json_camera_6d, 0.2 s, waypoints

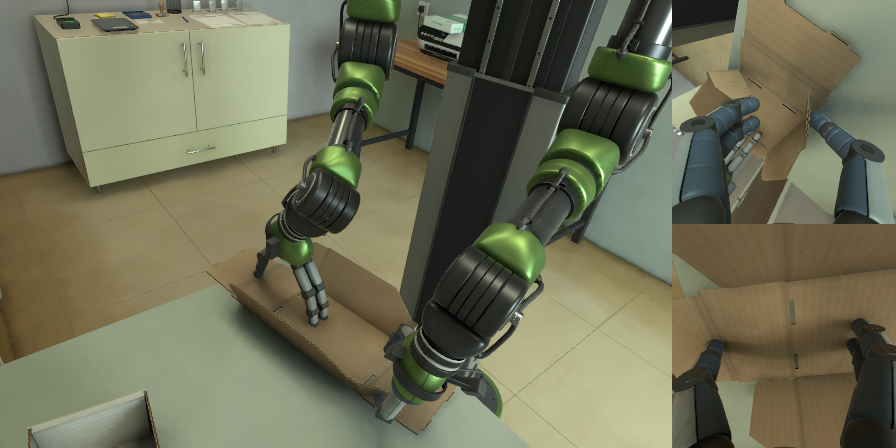R -87 122 842, -10 83 55, 74 43 -52, 126, tips 0 -77 144, 12 78 144, -12 78 144. L 76 214 673, -22 38 90, -39 81 -44, 53, tips 0 36 145, 12 -34 147, -12 -34 147. Base. Camera 592, 9 -83 -56
{"right": {"position": [-0.087, 0.122, 0.842], "rotation": [0.669, -0.354, 0.653, 0.737, 0.430, -0.522], "gripper": 0.126, "thumb": [0.000, -0.077, 0.144], "index": [0.012, 0.078, 0.144], "middle": [-0.012, 0.078, 0.144]}, "left": {"position": [0.076, 0.214, 0.673], "rotation": [0.893, 0.449, 0.029, -0.392, 0.809, -0.437], "gripper": 0.053, "thumb": [0.000, 0.036, 0.145], "index": [0.012, -0.034, 0.147], "middle": [-0.012, -0.034, 0.147]}, "base": [0.000, 0.000, 0.000]}

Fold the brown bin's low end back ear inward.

{"right": {"position": [-0.086, 0.133, 0.856], "rotation": [0.670, -0.367, 0.645, 0.733, 0.466, -0.495], "gripper": 0.123, "thumb": [0.000, -0.074, 0.146], "index": [0.012, 0.074, 0.146], "middle": [-0.012, 0.074, 0.146]}, "left": {"position": [0.081, 0.195, 0.689], "rotation": [0.873, 0.488, -0.017, -0.446, 0.783, -0.434], "gripper": 0.052, "thumb": [0.000, 0.035, 0.145], "index": [0.012, -0.034, 0.146], "middle": [-0.012, -0.034, 0.146]}, "base": [0.000, 0.000, 0.000]}
